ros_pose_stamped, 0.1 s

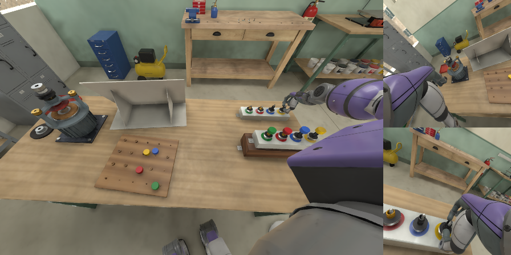R 403 -699 65, 11 12 -99, 75 -66 0, 13, tips 17 27 107, 18 65 108, 7 44 66, -10 42 59. L 339 382 429, 0 0 -100, -100 0 0, 96, tips 15 12 123, 21 -106 124, 4 -106 125, -12 -107 122. Base. Head -24 53. Camera 146 -30 566, 55 -25 -80, -41 -91 0
right_pose: {position: {x: 0.4029, y: -0.6987, z: 0.0650}, orientation: {x: -0.908, y: -0.410, z: -0.074, w: 0.033}}
right_gripper: {position: 0.0128}
right_thumb: {thumb_x: 0.0171, thumb_y: 0.0270, thumb_z: 0.1068}
right_index: {index_x: 0.0177, index_y: 0.0653, index_z: 0.1082}
right_middle: {middle_x: 0.0068, middle_y: 0.0442, middle_z: 0.0664}
right_ring: {ring_x: -0.0098, ring_y: 0.0416, ring_z: 0.0586}
left_pose: {position: {x: 0.3389, y: 0.3825, z: 0.4294}, orientation: {x: 0.707, y: -0.707, z: 0.001, w: 0.000}}
left_gripper: {position: 0.0960}
left_thumb: {thumb_x: 0.0151, thumb_y: 0.0120, thumb_z: 0.1231}
left_index: {index_x: 0.0211, index_y: -0.1057, index_z: 0.1242}
left_middle: {middle_x: 0.0040, middle_y: -0.1062, middle_z: 0.1253}
left_ring: {ring_x: -0.0125, ring_y: -0.1069, ring_z: 0.1215}
base: {forward: 0.0000, left: 0.0000, turn_left: 0.000}
head: {pan: -0.420, tilt: 0.926}

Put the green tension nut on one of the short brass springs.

right_pose: {position: {x: 0.4031, y: -0.6985, z: 0.0654}, orientation: {x: -0.908, y: -0.410, z: -0.074, w: 0.033}}
right_gripper: {position: 0.0130}
right_thumb: {thumb_x: 0.0171, thumb_y: 0.0275, thumb_z: 0.1063}
right_index: {index_x: 0.0175, index_y: 0.0666, index_z: 0.1082}
right_middle: {middle_x: 0.0068, middle_y: 0.0436, middle_z: 0.0719}
right_ring: {ring_x: -0.0098, ring_y: 0.0406, ring_z: 0.0645}
base: {forward: -0.0001, left: 0.0002, turn_left: 0.000}
head: {pan: -0.423, tilt: 0.926}
